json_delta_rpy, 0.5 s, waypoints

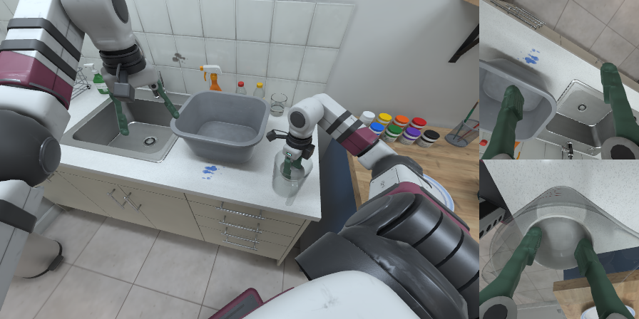R 352 -389 110, -7 -2 -100, 26 -97 0, 45. L 527 -52 332, 0 0 -100, 0 100 0, 100. Camera 117 -41 606, 55 -34 -76, -52 -85 0

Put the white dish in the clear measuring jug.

{"right": {"position": {"x": 0.1, "y": 0.6, "z": -48.9}, "grip": 0.56}, "left": {"position": {"x": -0.4, "y": 0.4, "z": 0.1}}}
